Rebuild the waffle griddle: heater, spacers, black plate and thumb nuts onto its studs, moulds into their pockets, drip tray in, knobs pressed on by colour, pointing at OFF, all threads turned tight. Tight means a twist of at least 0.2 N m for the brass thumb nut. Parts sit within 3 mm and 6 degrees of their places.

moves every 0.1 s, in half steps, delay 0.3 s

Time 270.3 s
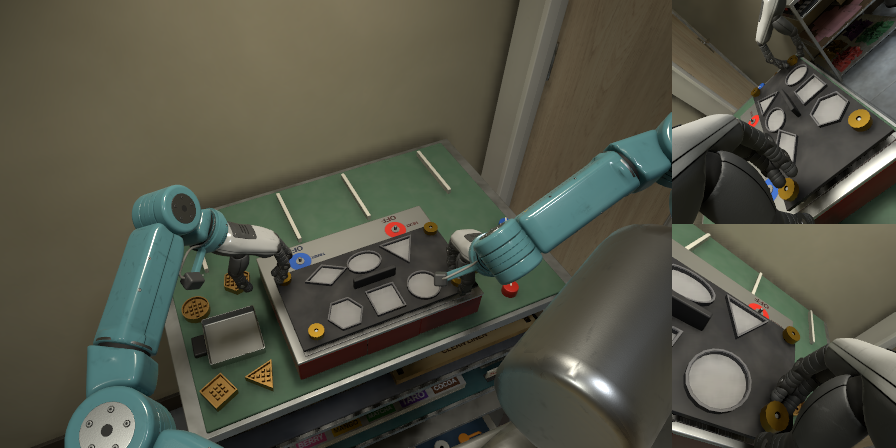C548 R545690390500600500494500600029t516525624i523569625m506569625e612620391 L462678382500600501411500455036t515478624i524428626m507428626e436646305

Lt500508501i499490501m499509495
Lt500520502i496478501m498525477
Lt500529500i495472499m499526461
Lt500526497i495477497m498517461
Lm500506471
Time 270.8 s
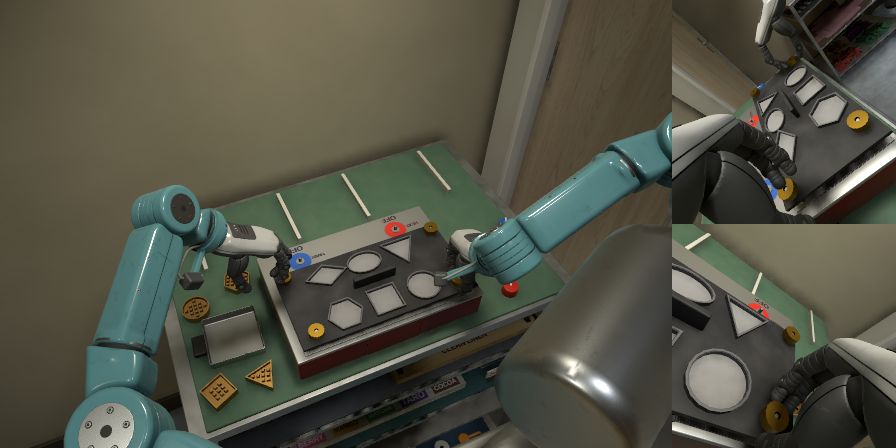C548 R545690390500600500494500600029t515525624i523569625m506569625e612620391 L462678382500600500411500455040t515482625i523422627m506433623e436646305

Lt500508498i498495498
Li497498499
Lm501500497
hold
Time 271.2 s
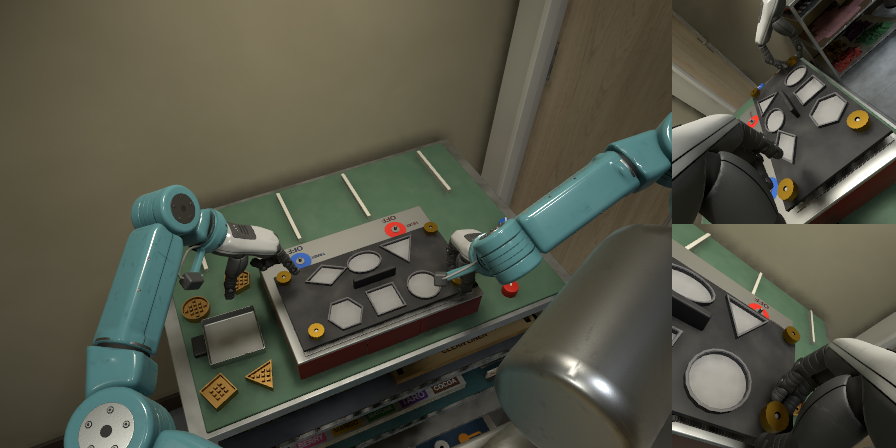C548 R545690390500600500494500600029t515525624i523569625m506569625e612620391 L462678382500600500411500455070t515510623i518396624m505456579e436646305

hold
R500482500500498500500t500496500i500504500m500504500 L495490493500494500500t500495502i499506502
R500466500500494500500 L489482483500488500500t500489502i499511502
R503460503500484500500 L482492470500486500500t500488501i500512501
